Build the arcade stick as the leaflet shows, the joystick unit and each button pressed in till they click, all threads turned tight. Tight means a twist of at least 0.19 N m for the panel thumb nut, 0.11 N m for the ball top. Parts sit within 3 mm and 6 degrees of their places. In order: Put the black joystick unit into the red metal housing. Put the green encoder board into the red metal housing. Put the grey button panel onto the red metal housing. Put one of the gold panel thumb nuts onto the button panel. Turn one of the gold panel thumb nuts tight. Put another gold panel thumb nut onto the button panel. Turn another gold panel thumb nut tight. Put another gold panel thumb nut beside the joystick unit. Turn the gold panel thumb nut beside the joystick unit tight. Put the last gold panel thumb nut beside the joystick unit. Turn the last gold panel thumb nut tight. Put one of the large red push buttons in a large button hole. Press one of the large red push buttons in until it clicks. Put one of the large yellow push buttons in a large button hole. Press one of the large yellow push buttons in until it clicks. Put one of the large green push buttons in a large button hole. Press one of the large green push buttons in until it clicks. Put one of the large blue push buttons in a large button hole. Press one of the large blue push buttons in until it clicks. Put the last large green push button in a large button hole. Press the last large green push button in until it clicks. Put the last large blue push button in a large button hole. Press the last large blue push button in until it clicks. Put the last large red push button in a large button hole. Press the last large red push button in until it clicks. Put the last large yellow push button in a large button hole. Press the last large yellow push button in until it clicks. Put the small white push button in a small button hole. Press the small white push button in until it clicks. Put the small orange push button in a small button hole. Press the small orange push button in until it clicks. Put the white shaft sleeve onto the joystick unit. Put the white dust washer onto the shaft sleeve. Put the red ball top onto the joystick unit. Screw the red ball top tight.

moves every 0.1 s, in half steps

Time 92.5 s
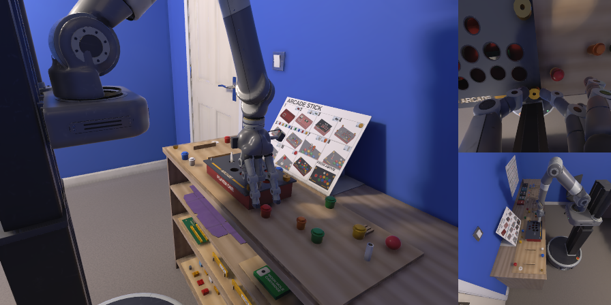C521 R517593428500600500524500403018t500478675i530602674m500519677r470600675e482432441

R496498498500606500500
R496498498500608500500
R496500498500608500500
R495498499498606501500
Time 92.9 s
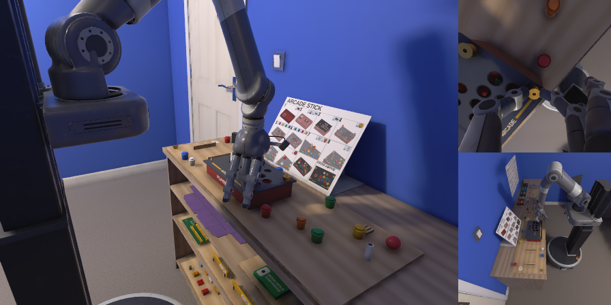C521 R517593428500600500444500417018t500477675i530602674m500519677r470600675e478436452

R496498500498606501500
R497500499500608500500
R497498499500604500500
R498498501500588500500
